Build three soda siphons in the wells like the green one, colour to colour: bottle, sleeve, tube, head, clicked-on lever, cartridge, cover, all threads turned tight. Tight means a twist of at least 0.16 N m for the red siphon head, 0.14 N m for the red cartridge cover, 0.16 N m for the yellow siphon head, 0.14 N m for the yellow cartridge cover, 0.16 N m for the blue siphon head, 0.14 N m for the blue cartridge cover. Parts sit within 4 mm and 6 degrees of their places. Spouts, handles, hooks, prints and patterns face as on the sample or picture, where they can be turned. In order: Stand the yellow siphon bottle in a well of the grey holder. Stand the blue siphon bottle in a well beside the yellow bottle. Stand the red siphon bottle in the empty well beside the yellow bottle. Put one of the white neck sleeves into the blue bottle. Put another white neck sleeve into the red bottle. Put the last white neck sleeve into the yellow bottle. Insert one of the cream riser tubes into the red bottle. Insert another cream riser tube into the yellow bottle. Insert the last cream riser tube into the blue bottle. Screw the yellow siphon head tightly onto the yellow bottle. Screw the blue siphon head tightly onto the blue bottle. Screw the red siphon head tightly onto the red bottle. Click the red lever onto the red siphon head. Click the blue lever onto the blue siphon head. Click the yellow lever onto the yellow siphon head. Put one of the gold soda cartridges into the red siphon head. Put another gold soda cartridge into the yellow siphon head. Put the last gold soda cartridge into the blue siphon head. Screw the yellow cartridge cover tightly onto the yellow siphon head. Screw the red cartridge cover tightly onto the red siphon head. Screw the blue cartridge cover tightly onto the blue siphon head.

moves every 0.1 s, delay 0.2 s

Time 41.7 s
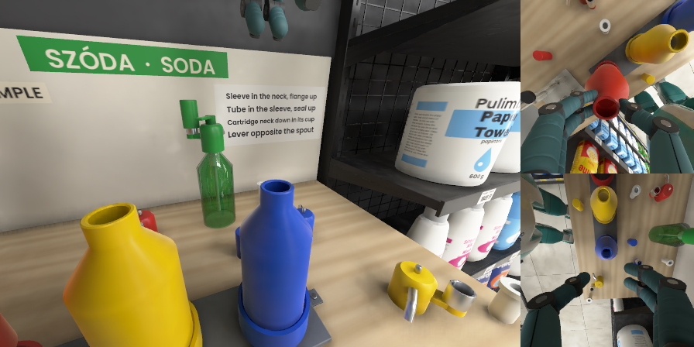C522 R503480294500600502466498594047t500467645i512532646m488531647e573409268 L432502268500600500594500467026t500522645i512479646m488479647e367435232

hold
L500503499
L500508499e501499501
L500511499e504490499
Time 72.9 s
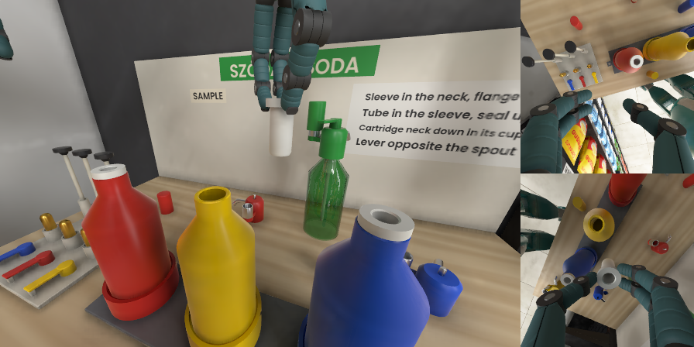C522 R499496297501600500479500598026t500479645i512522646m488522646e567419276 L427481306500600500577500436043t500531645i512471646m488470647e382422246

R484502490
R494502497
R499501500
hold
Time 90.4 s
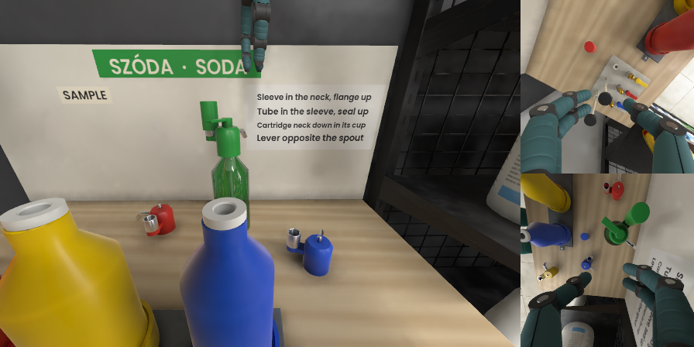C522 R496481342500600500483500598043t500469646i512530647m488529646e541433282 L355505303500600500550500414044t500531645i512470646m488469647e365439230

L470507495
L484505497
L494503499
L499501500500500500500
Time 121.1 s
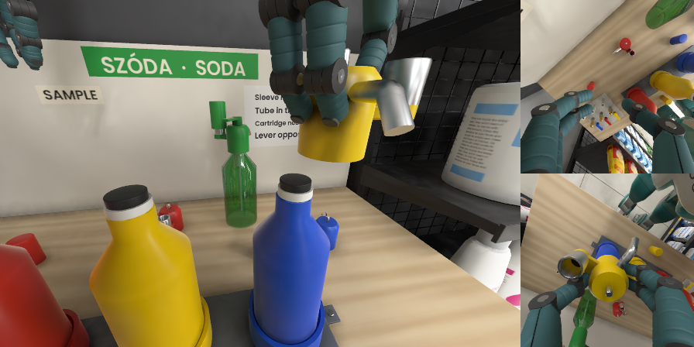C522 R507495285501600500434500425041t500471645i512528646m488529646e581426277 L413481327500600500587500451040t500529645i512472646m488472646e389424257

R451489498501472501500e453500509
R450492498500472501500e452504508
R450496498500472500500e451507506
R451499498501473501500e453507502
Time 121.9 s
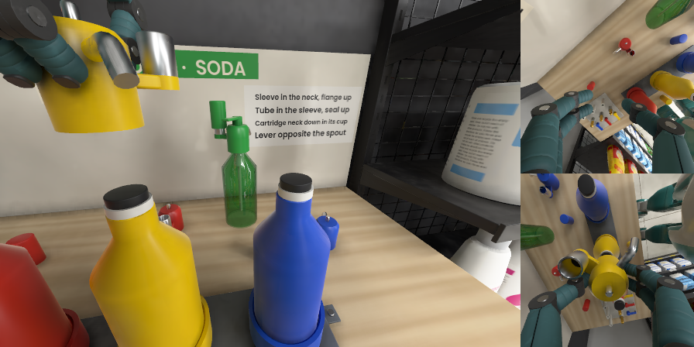C522 R467494284500600500504500400041t500471645i512528646m488529646e542432282 L413481327500600500587500451040t500529645i512472646m488472646e389424257

R498507500500498501500
hold
hold
hold
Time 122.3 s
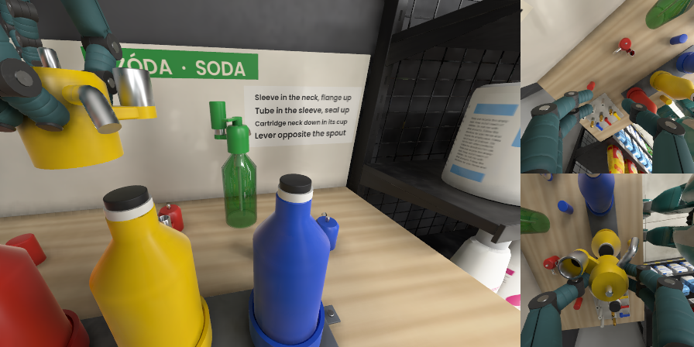C522 R465498284500600500509500400041t500471645i512528646m488529646e540434282 L413481327500600500587500451040t500529645i512472646m488472646e389424257

hold
R506506501
R512513502
R513518502
R510518502
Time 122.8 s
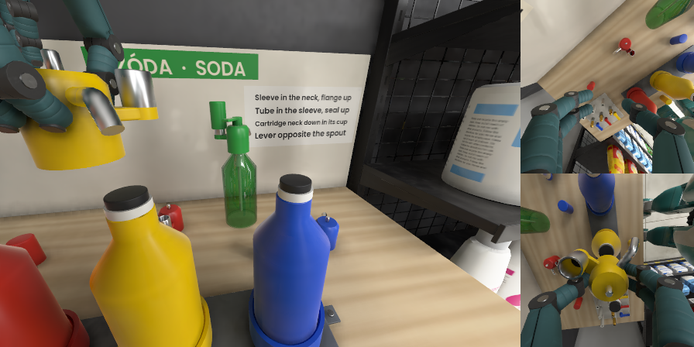C522 R467499284500600500509500400041t500471645i512528646m488529646e543436283 L413481327500600500587500451040t500529645i512472646m488472646e389424257

R505517501
R501515500
R500514500e498504501
R500512500
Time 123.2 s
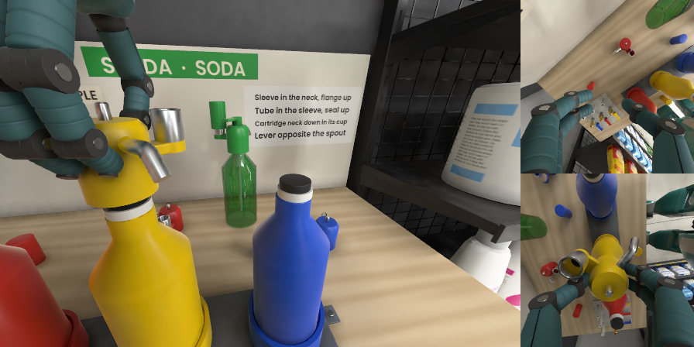C522 R470507285500600500509500400041t500471645i512528646m488529646e545440285 L413481327500600500587500451040t500529645i512472646m488472646e389424257

R500507500
R500504500t500526491
R500502501
hold
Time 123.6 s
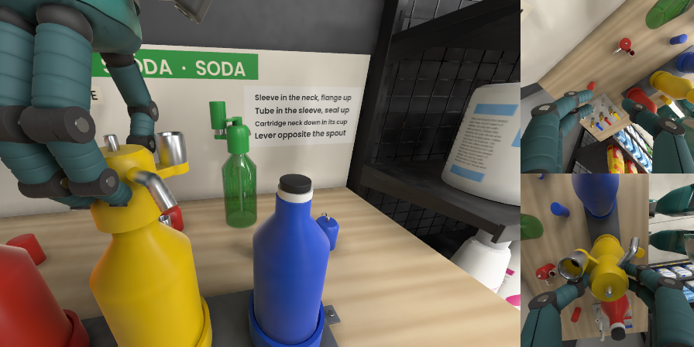C522 R470511285500600499509499400041t500471645i512528646m488529646e544441285 L413481327500600500587500451040t500529645i512472646m488472646e389424257

hold
R500502501501518500500
R501503501500536499500
R501503501500547499500e498490497
R500503501500551499500
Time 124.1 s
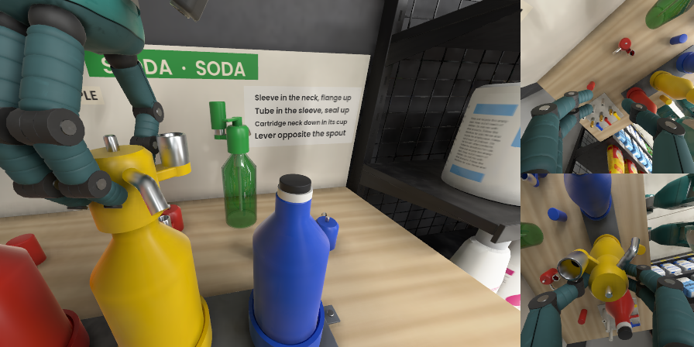C522 R470511285500600500484500401041t500471645i512528646m488529646e544440285 L413481327500600500587500451040t500529645i512472646m488472646e389424257

R501503501500553500500
R501503501500553500500e498488495
R501503501500553499500
R500504500500553499500
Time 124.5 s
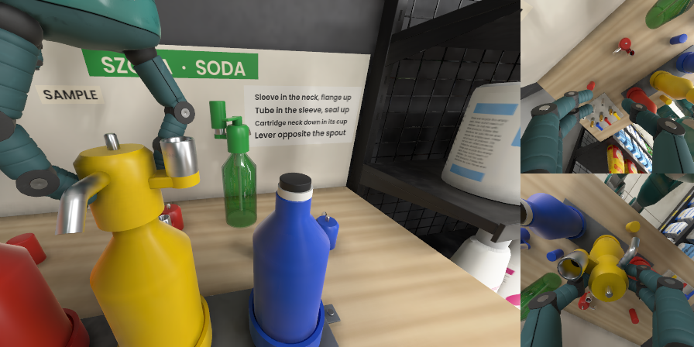C522 R470511285499600500421499439041t500471645i512528646m488529646e544435284 L413481327500600500587500451040t500529645i512472646m488472646e388424257

R500504500500553499500e495488494
R501503500499553499500e494486493
R501503501499553499500
R501504501500553499500e494487492
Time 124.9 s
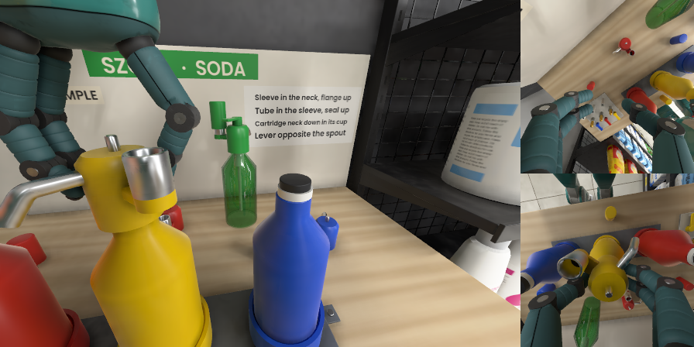C522 R470511284499600500401499511041t500471645i512528646m488529646e542429281 L413481327500600500587500451040t500529645i512472646m488472646e389424257

R501504500500553499500e492486491
R501504500499553499500e492487491
R501504500499553499500e491488491
R501504500499553499500e491486489
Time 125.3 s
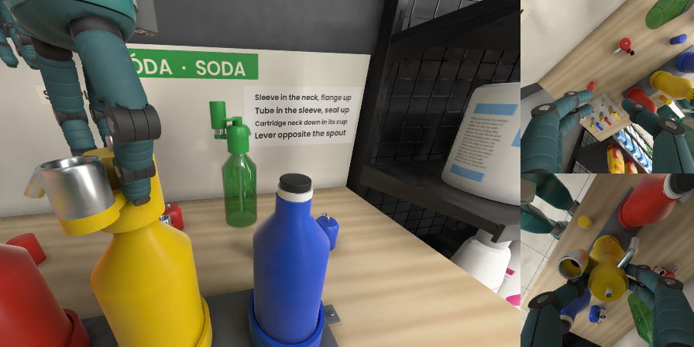C522 R470511284499600500436499577041t500470645i512528646m488529646e539423277 L413481327500600500587500451040t500529645i512472646m488472646e389424257

R501504500499553499500e488488489
R501504500499552499500e490487488
R501504500499553499500t500528491m500477493e487489488
R501504500498552499500e487490488
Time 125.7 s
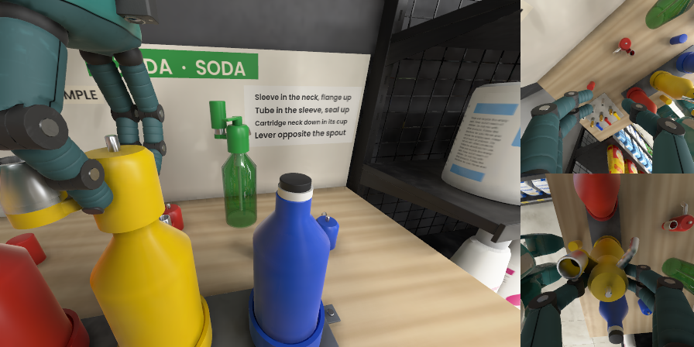C522 R470511284500600501508499600041t500470645i512528646m488529646e535417272 L413481327500600500587500451040t500529645i512472646m488472646e389424257

R501504499498547499500
R501504499499540499500e496497496
R501504499499525500500e501502502
Rt500527490i500480494m500478493
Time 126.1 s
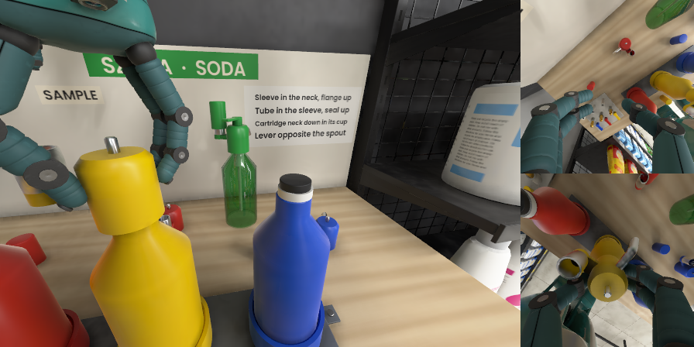C522 R470511285500600501569499573041t500470645i512528646m488529646e531413268 L413481327500600500587500451040t500529645i512472646m488472646e389424257

Rt500527491
hold
Rt500521494i500485496m500484496
R501502499t500507498i500495499m500494499
R501500499t500499500i500501500m500501500
Rt500498500i500502500m500502500
R500498499t500499500i500501500m500501500
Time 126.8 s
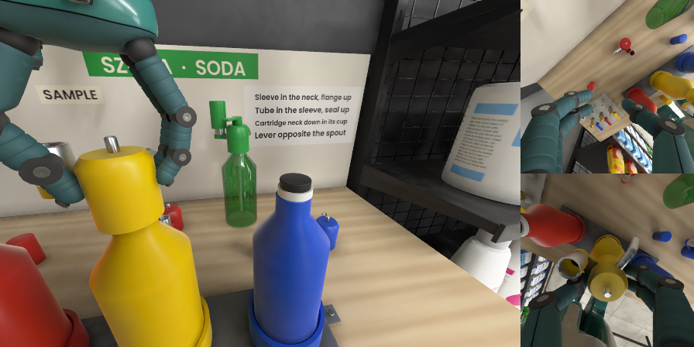C522 R470511285500600500574500567045t500467645i512529646m488531646e532413268 L413481327500600500587500451040t500529645i512472646m488472646e389424257

R500488499t500499500i500501500m500501500
R500476500500499500500t500494500i500507500m500506500
R500471500500489500500t500492500i500510500m500508500
R500474500500477500500t500494500
R500484501500463500500i500504501e511503506
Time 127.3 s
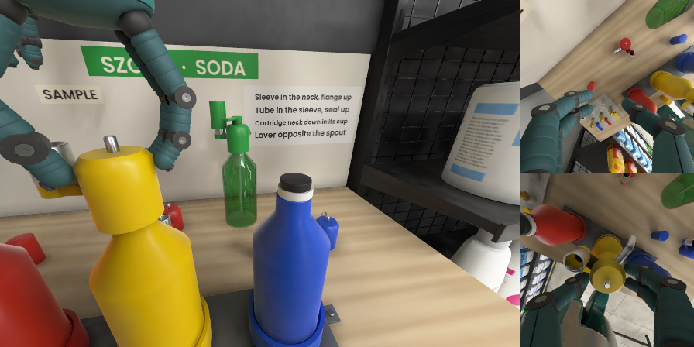C522 R470504284500600500573500569052t500464645i512533646m488534646e535411267 L413481327500600500587500451040t500529645i512472646m488472646e388424257

R500495501500452500500m500502501e510510511
R500500500500447500500e508515514
R500499500501446501500
R500499500501446501500e508513511
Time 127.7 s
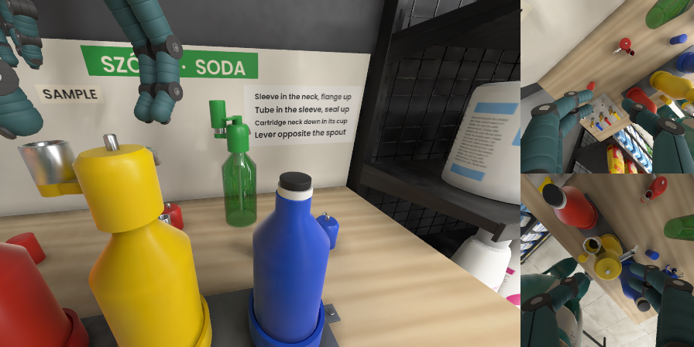C522 R470498285500600500522500597062t500460645i512539647m488539646e539414271 L413480328500600500587500451040t500529645i512472646m488472646e388424257

R501502500500446500500
R500500501500447500500e505515511
R500500501500447500500
R500500500501446500500e504514509
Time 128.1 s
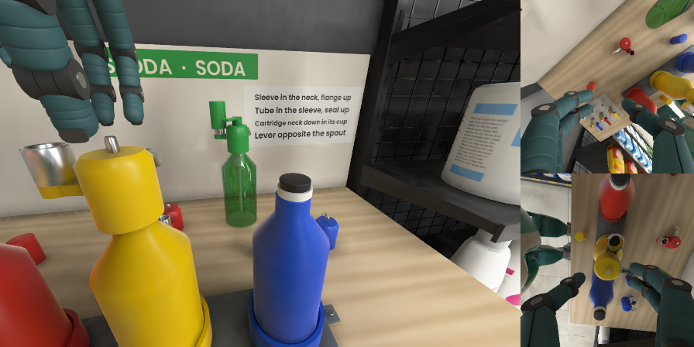C522 R470498284500600500445500584062t500460645i512539647m488539647e542421276 L413481327500600500587500451040t500529645i512472646m488472646e388424257

R500500500501446501500
R501500500500446500500e503513507
R501501500500446500500
R500500500501446500500e502512506
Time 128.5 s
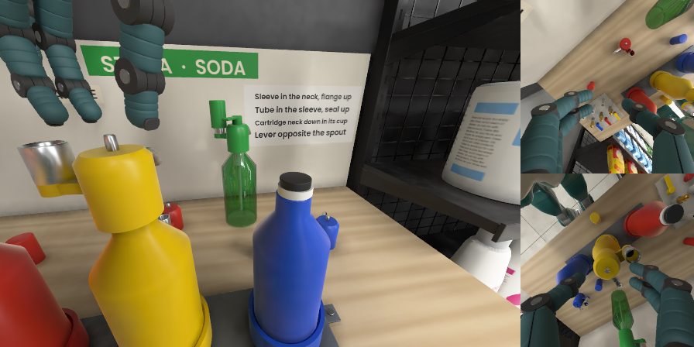C522 R470498285500600500402500520062t500460645i512539647m488539647e544427280 L413480327500600500587500451040t500529645i512472646m488472646e388424257

R500501500500446500500
R499500500500446500500e501512505
R500500500500446501500
R500500500501447501500e501510504
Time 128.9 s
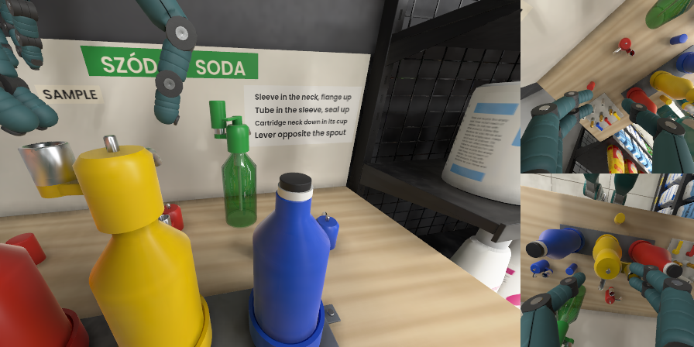C522 R470498285500600500418500443062t500460645i512539647m488539647e545433283 L413481327500600500587500451040t500529645i512472646m488472646e388424257

R500501500501446500500
R500500500501446500500
R500500501500446500500e500510503
R500500501500446500500
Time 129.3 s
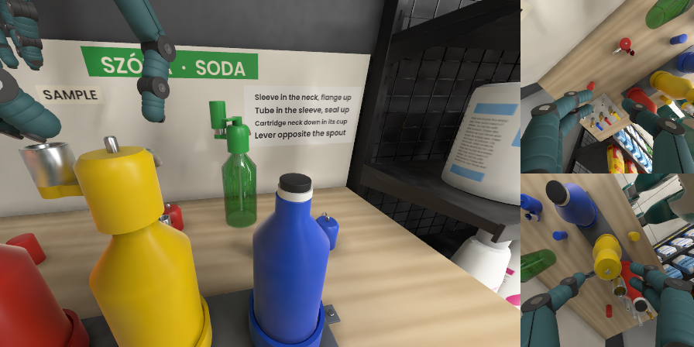C522 R470498285500600500483500402062t500460645i512539647m488539647e545438285 L413481327500600500587500451040t500529645i512472646m488472646e389424257

R500500500501446500500
R500501500500447501500e500509503
R500500500500452501500
R500500500501467500500
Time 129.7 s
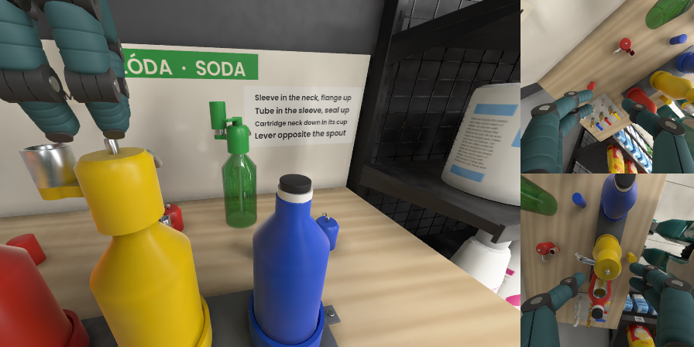C522 R470499285500600500558500419062t500460645i512539647m488539647e545442286 L413481327500600500587500451040t500529645i512472646m488472646e389424257

R500500500501483500500
hold
hold
hold
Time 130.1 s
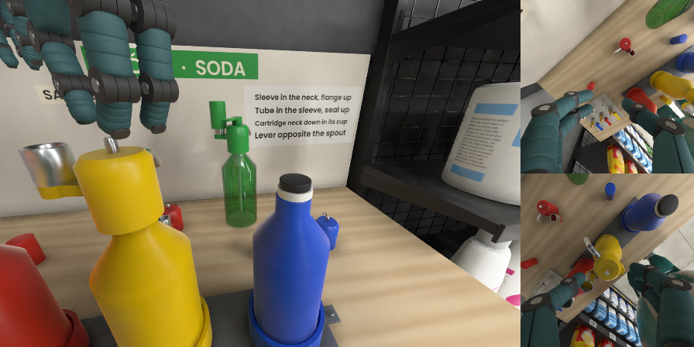C522 R470499285500600501586500449062t500460645i512539647m488539647e545444287 L413481327500600500587500451040t500529645i512472646m488472646e389424257

R500507500500498500500
R499515500500497500500
R499522500500497500500
R499524500t500504500i500496500m500496500e499511502
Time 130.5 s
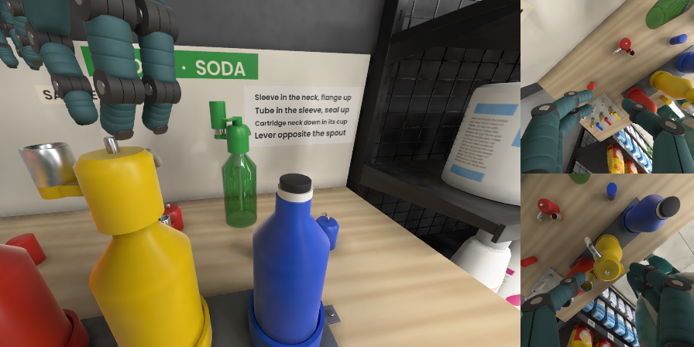C522 R470501285500600500587500451062t500460645i512539647m488539647e545446287 L413481327500600500587500451040t500529645i512472646m488472646e389424257

R500521500t500512500i500488500m500488500e500508502
R500515500t500512500i500488500m500488500
R500509500t500505499i500496499m500496499
R500503500t500514496i500489497m500489497
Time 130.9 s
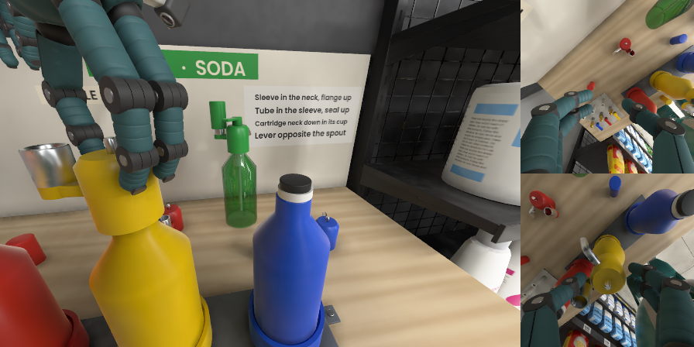C522 R470510285500600501588500453049t500467646i512533647m488533647e545450288 L413481327500600500587500451040t500529645i512472646m488472646e389424257

Rt500526491i500481494m500480494
Rt500532487i500476492m500474492
hold
R500501500499503500500t500532487i500475493m500473492
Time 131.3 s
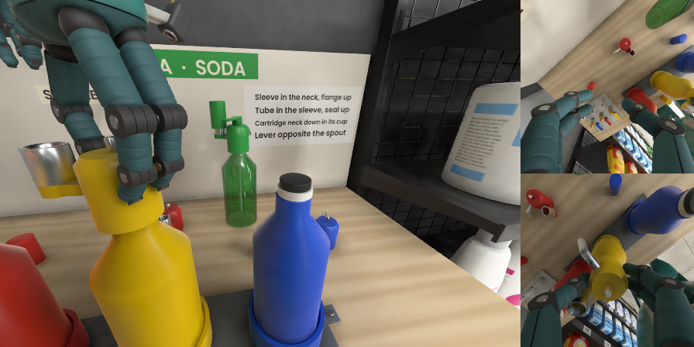C522 R470511285500600501588501452041t500471645i512528646m488530646e545450288 L413481327500600500587500451040t500529645i512472646m488472646e389424257

R501502500499518500500i500476493
R501504500500536499500
R500504500500547499500t500531488m500474492e499494499
R500504500499552500500e500493499
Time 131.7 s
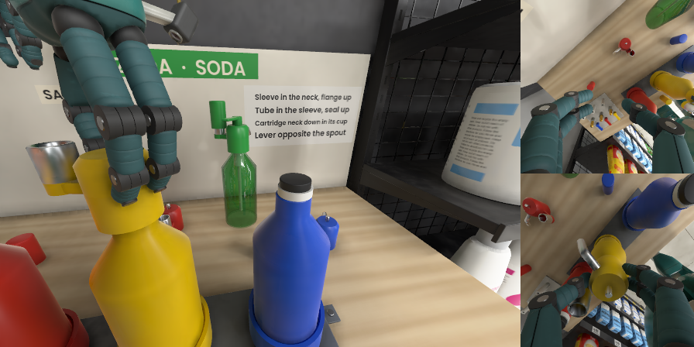C522 R470511285500600500566500425040t500471644i512528646m488530646e545450288 L413481327500600500587500451040t500529645i512472646m488472646e388424257

R500504500499555500500
R500504500500555499500
R500504500499555499500t500530488i500477493
R500504500499555500500e500493498
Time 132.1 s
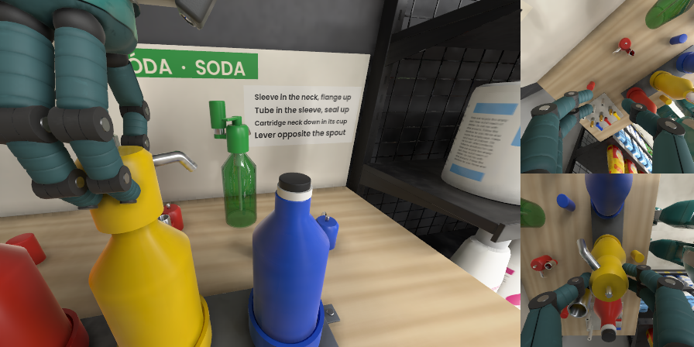C522 R470511285500600501504501400040t500471644i512528646m488530646e545446287 L413481327500600500587500451040t500529645i512472646m488472646e388424257

R500504500499554500500e499491497
R500504500499554499500e498491497
R500504500499555499500
R500504501500556500500
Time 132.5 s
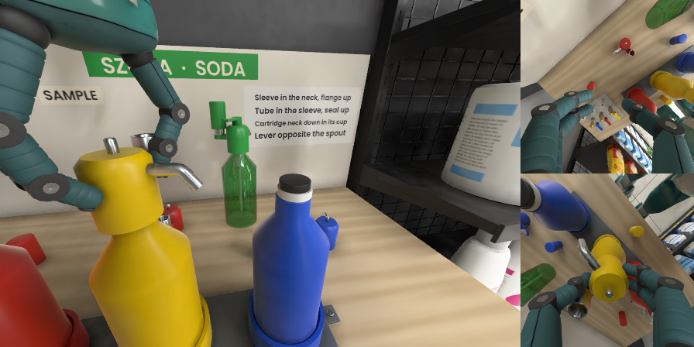C522 R470512285500600500432500427040t500471644i512528646m488530646e544443286 L413481327500600500587500451040t500529645i512472646m488472646e389424257

R500504501500555500500
R500504501499554500500e498491497
R500504501499555500500e497489496
R500504501499555500500e498491497
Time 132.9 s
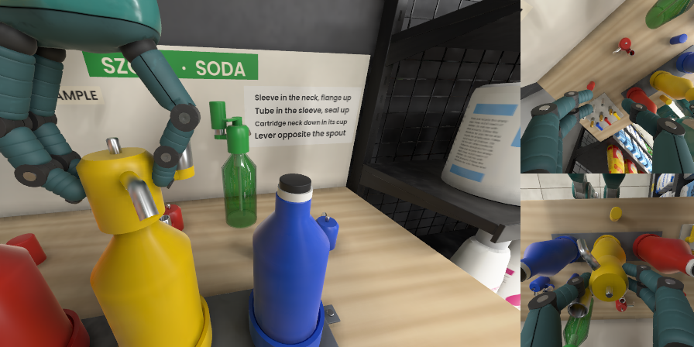C522 R470511284500600500400500498040t500471644i512528646m488530646e544439285 L413481327500600500587500451040t500529645i512472646m488472646e389424257

R500504501499555500500e497490496
R500504501499555499500
R501504501500555499500
R500504500500555500500
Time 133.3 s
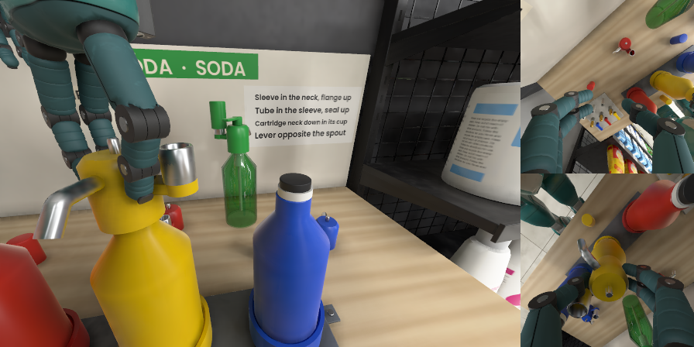C522 R470511284500600500429500570040t500471644i512528646m488530646e543434283 L413481327500600500587500451040t500529645i512472646m488472646e389424257

R501504501499555500500e496488494
R501504501499555499500e494486493
R501504501499555499500e493486492
R501505500499554500500
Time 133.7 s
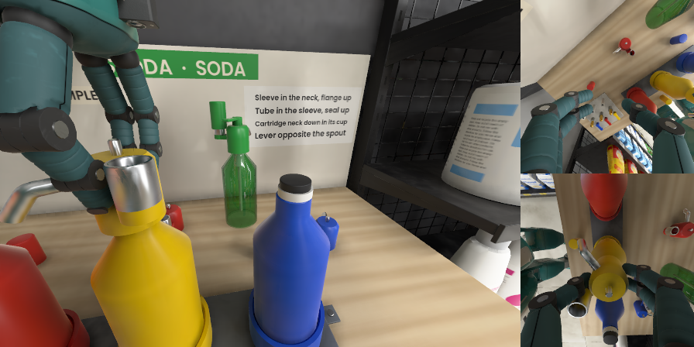C522 R470511284500600500501500600040t500471644i512528646m488530646e541429280 L413481327500600500587500451040t500529645i512472646m488472646e389424257

R501504500500555499500
R501505500499554499500
R501505500499550500500e492488491
R501504500499542500500
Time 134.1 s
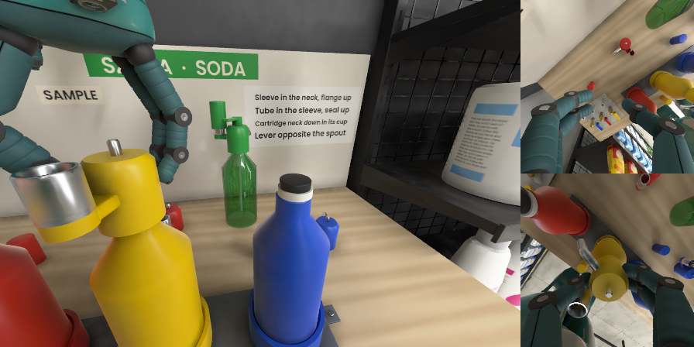C522 R469512285500600501572500570040t500471644i512528646m488530646e538423277 L413481327500600500587500451040t500529645i512472646m488472646e389424257

R501504499499525499500
R501504499499510500500
hold
hold
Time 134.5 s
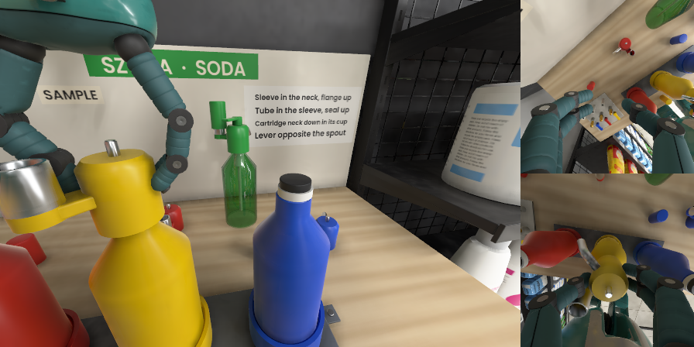C522 R469512285500600500593500536040t500471644i512528646m488530646e536420274 L413481327500600500587500451040t500529645i512472646m488472646e389424257

R501502499t500523492i500482495m500480495
R501501499t500508498i500494499m500493499
R501501499500500500500t500499500i500501500m500501500
R500499499
R500488499t500499500i500502500m500502500
R500476500500498500500t500498500i500503500m500502500
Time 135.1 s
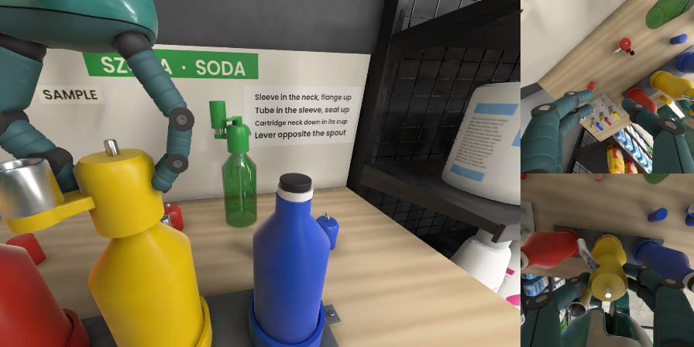C522 R470511285500600500593500536045t500469645i512530646m488532646e536420274 L413481327500600500587500451040t500529645i512472646m488472646e389424257

R500471500500488500500t500493500i500509500m500508500
R500475500500476500500t500492500i500509500m500506500
R500485501500463500500i500506500e507503504
R500495501500452500500m500502500e506510508
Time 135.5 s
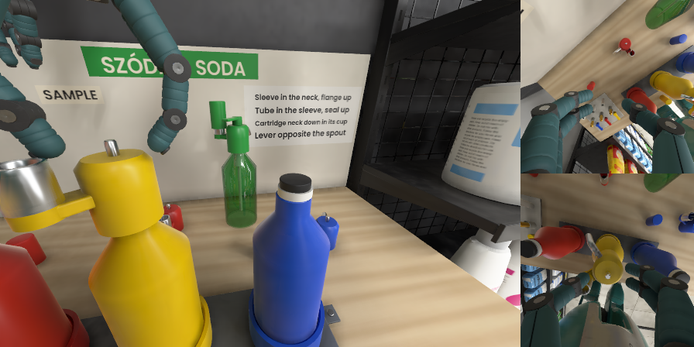C522 R470500285500600501582500558058t500462645i512538646m488538646e540417274 L413481327500600500587500451040t500529645i512472646m488472646e388424257

R500500500500448500500t500499501e505514510
R500499500500447501500
R501501500500446501500
R501501501501446500500e504515509
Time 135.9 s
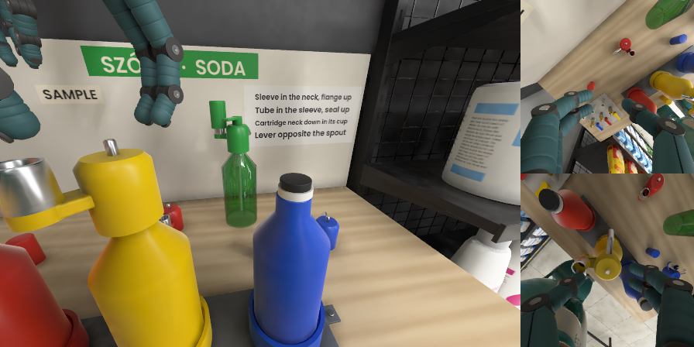C522 R470499284500600500519500598061t500460645i512539646m488539646e542422277 L413481327500600500587500451040t500529645i512472646m488472646e389424257

R500500500501446500500
R500500499500447500500e502512506
R500500500500446500500
R500500501500446501500e502512506
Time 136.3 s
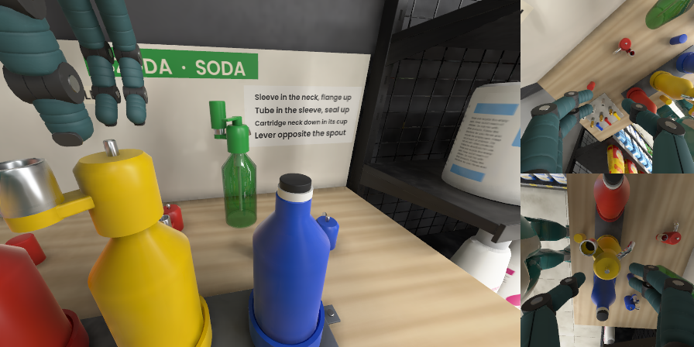C522 R470499284500600500452500587061t500460646i512539646m488539646e544429281 L413481327500600500587500451040t500529645i512472646m488472646e389424257

R500501500500447500500
R500500500501447500500
R500500500501446501500e501512505
R500501500500446500500
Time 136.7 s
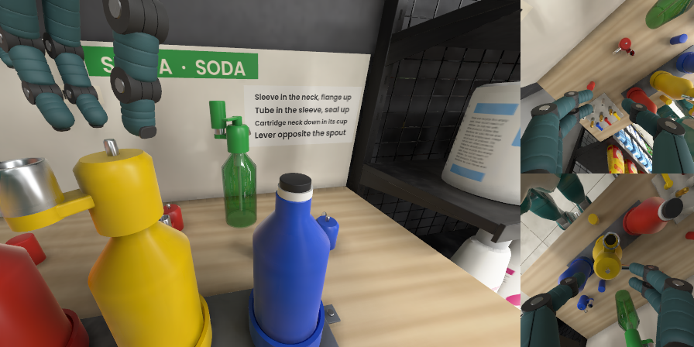C522 R470499284500600500404500527061t500460646i512539646m488539646e544434283 L413481327500600500587500451040t500529645i512472646m488472646e389424257

R500500500500446500500e500509503
R500500500500446500500
R500500500501446500500
R500501500501447501500e500510503
